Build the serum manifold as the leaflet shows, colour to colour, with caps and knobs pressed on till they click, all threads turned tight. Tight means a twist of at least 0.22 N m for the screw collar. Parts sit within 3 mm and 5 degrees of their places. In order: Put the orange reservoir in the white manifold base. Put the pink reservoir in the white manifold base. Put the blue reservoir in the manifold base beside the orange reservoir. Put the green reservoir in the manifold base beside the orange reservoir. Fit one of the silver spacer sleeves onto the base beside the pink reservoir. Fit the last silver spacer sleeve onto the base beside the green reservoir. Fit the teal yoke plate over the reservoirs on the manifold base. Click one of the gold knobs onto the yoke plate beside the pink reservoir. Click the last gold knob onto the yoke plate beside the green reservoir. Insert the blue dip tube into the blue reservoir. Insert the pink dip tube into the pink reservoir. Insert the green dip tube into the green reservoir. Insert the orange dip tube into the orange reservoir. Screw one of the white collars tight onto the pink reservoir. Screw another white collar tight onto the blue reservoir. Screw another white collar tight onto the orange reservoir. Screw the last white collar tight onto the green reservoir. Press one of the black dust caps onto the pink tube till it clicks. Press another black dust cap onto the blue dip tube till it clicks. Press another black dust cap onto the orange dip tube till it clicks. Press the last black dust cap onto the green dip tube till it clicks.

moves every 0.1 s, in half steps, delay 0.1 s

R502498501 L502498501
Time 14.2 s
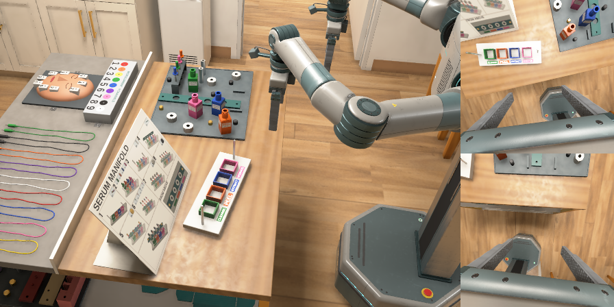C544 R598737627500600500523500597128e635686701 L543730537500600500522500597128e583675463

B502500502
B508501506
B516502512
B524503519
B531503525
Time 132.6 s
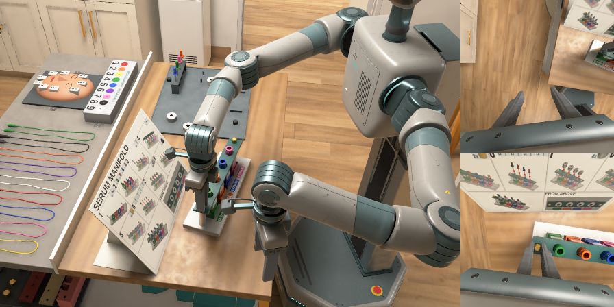C544 R486770477499600500532501595018e516701558 L525730402500600500482500598071e606682389

hold
R503510505
R503506505
R503500505
R503496505
hold
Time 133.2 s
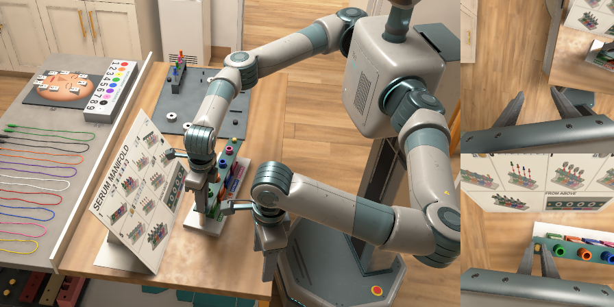C544 R486770477500600500532500595017e516701558 L525730402500600500482500598071e606682389

R503494503
hold
hold
R501496503
R501498503500500500511
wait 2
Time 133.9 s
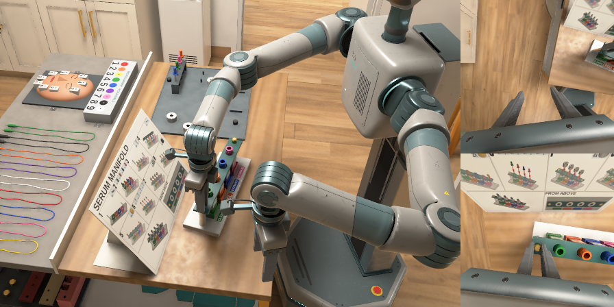C544 R486770477500600500532500595027e515701558 L525730402500600500482500598071e606682389

hold
R503496505
R504476508
R501454515
R493434546
R486430584500502500500
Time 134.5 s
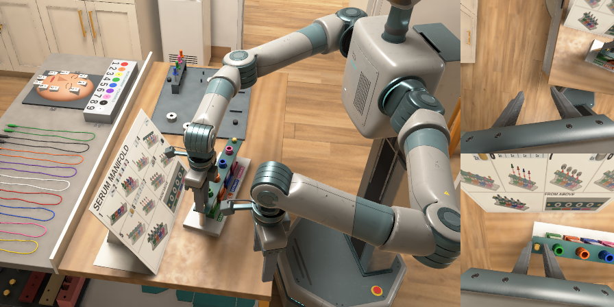C544 R486767478500600500532500595028e515700559 L524730402500600500482500598071e606682389

R478438619
R476454639501502498500
R475466649501502498500
R473476653
R473482653501504498500
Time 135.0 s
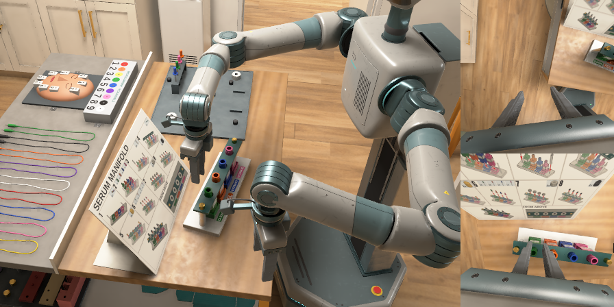C544 R482757498499600500533501594028e506695581 L524730402500600500482500598071e606682389

R473488653
R473490653
R473494653503502499500
R473496653
R473498653501502498500
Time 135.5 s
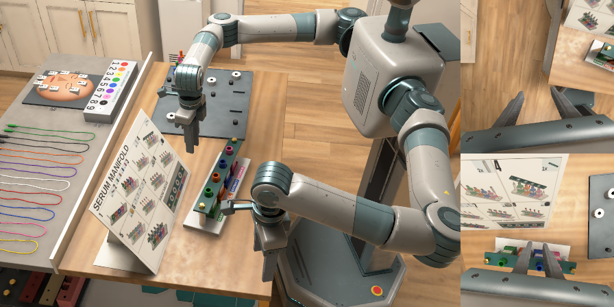C544 R476754528500600500535500594028e501694610 L525730402500600500482500598071e607682389

R473498653501504498500
R473498653
R473500653
R473500653500502500500
R473502653
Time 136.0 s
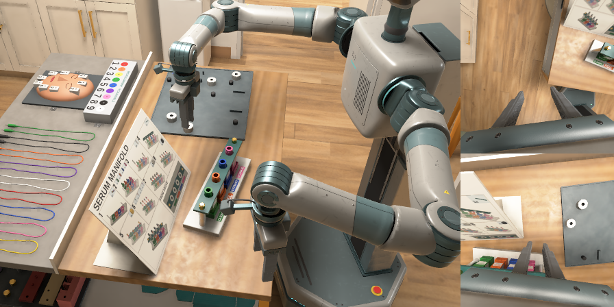C544 R471754558500600500537500593028e504695636 L525730402500600500482500598071e607682389

R472502651502504501500
R472504651
R472504651
R473506653500502500500
R473506653500502500500
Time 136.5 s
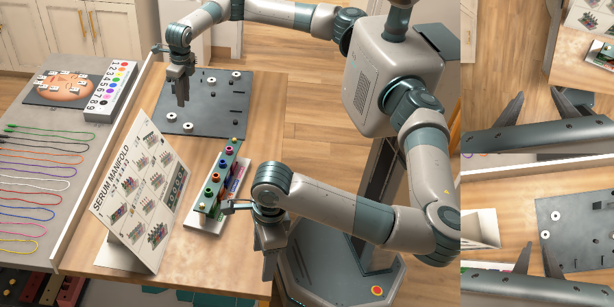C544 R465755588500600500538500592028e512696658 L525730402500600500482500598071e607682389

R473506653500504500500
R473506653
R472508653
R472508651502502501500
R472508651502502501500
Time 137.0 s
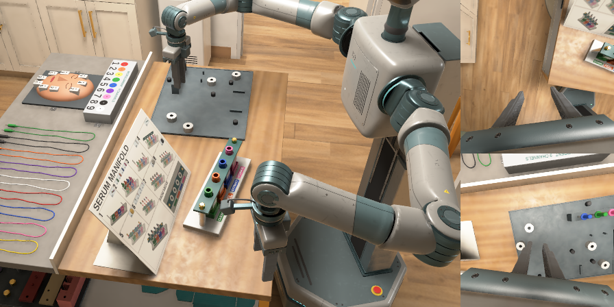C544 R460756618501600500540500592028e523696675 L525730402500600500482500598071e607682389

R472508651
R473508647500504500500
R476508639
R483508612
R488506582
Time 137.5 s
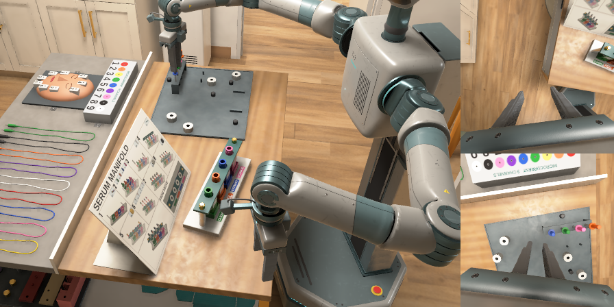C544 R454758647501600500542500591028e530697684 L525730402500600500482500598071e607682389

R493502548
hold
hold
R502498501
hold
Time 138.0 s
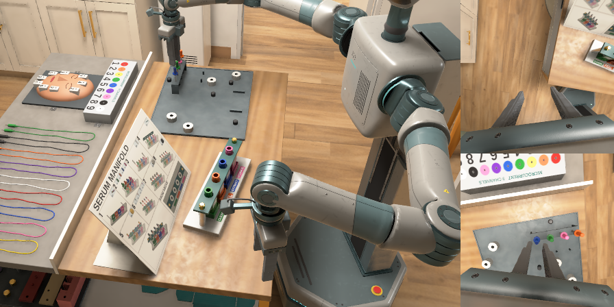C544 R452759658501600500542500591028e532697686 L524730402500600500482500598071e607682389

hold
hold
hold
R503498497
hold
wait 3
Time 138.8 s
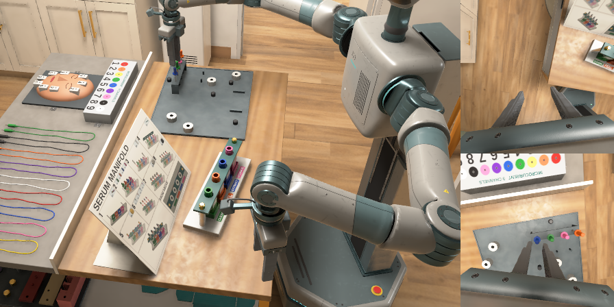C544 R452759657501600500542500591028e532697686 L524730402500600500482500598071e607682389

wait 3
R499516502
R497534501501500503500
R497550501
R497552501
R500546500
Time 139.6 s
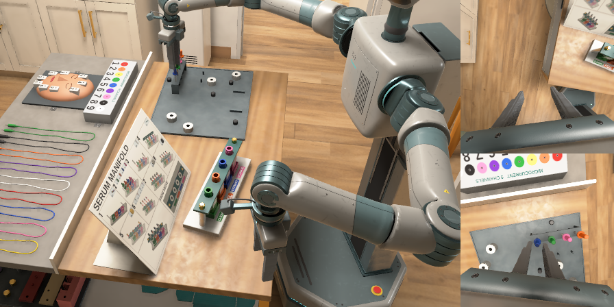C544 R452765657500600501542500591028e532699686 L524730402500600500482500598071e607682389

R502538501e496512494
Re499502497
R504512501500502500481
hold
R502498501
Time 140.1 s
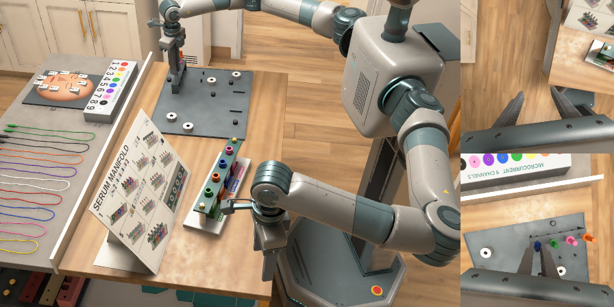C544 R451771657500600501542500591011e532701686 L525730402500600500482500598071e607682389

hold
hold
R502496501499500502497
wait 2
R502498501
hold
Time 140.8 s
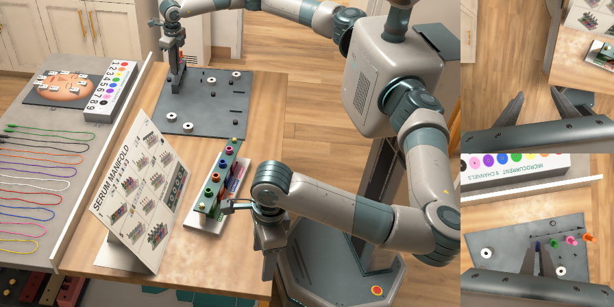C544 R451771657499600500543500590011e533700686 L524730402500600500482500598071e606682389

hold
R502478501
R502458501
R502430501
R503414497
R507406485
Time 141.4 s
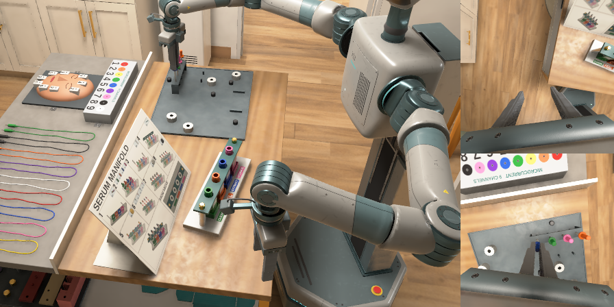C544 R451766657499600500543500590011e533699686 L524730402500600500482500598071e606682389

R514406469
R527422435
R539440405
R547458381501498498500
R551466369
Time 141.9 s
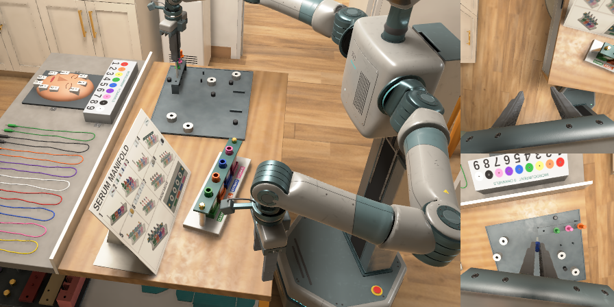C544 R455749647499600501543500590011e532693685 L525730402500600500482500598071e606682389

R552472365
R555476364
R554480366
R556482367e458490447
R554482366e459488445
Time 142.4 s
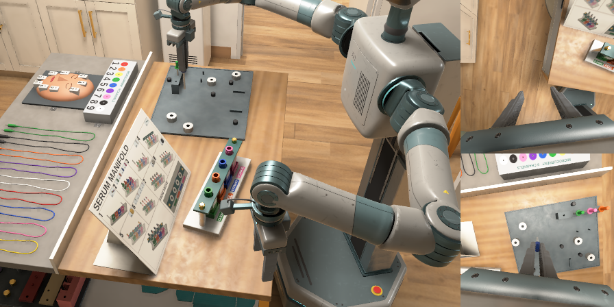C544 R465744620499600501542499591011e526692679 L524730402500600500482500598071e606682389

R555482364
R555484364
R555484364
R555486364
R555488364
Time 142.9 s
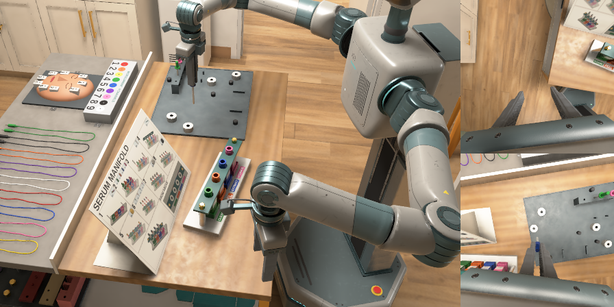C544 R475741593500600501542499591011e517689667 L524730402500600500482500598071e606682389

R555488364
R555490364
R554490366
R554490366e463488387
R554490366498500499500e468486385
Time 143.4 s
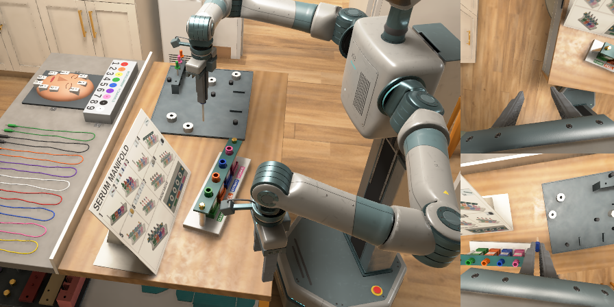C544 R485739565500600501542499591011e508688648 L525730402500600500482500598071e606682389

R554492366
R554494366
R554496366
R553498370498500499500
R550500379
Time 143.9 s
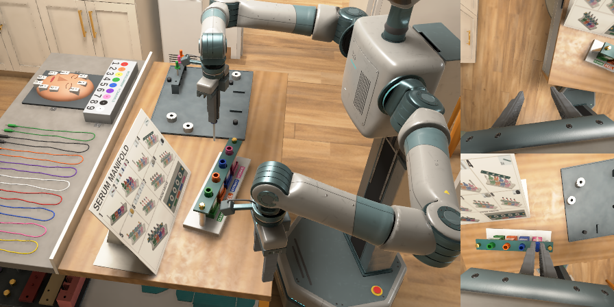C544 R495738538500600501542499591011e502685624 L525730402500600500482500598071e607682389

R539504405
R528506433
R516506463
hold
hold
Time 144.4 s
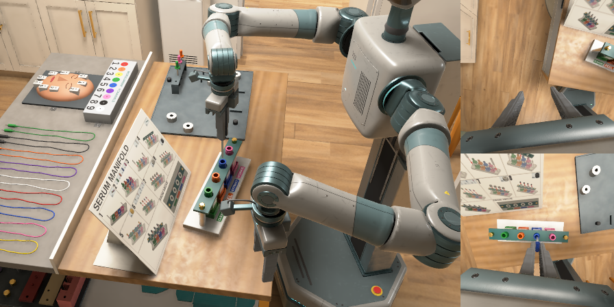C544 R501739522500600501542499591011e502685606 L525730402500600500482500598071e607682389

hold
hold
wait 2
R503498505
hold
hold
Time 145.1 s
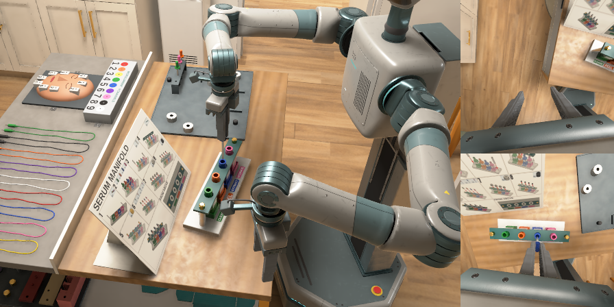C544 R501739521500600500542500591011e502685605 L525730402500600500482500598071e607682389

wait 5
R501510504
R501524504
R501550504
R501572503
R503588503
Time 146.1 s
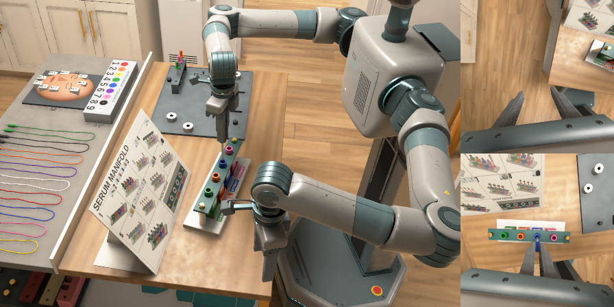C544 R501742522500600500542500591011e502687606 L525730402500600500482500598071e607682389

R504594501
R503584503
R503568503
R501546503
R501530503
